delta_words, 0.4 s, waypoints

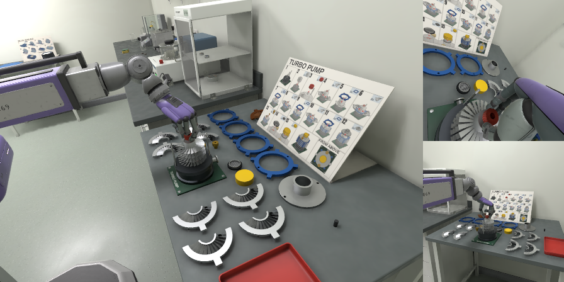R -111 361 607, 0 100 1, 88 1 -47, 19, tips 15 31 121, 24 65 123, 5 64 122, -9 31 74, -17 31 66. Base. Camera 516, -6 54 84, 99 11 0

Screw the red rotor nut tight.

R right 1 up 1 cw 48 close 14t503520492i498486497m500491497r500499495l501500495 B500500500
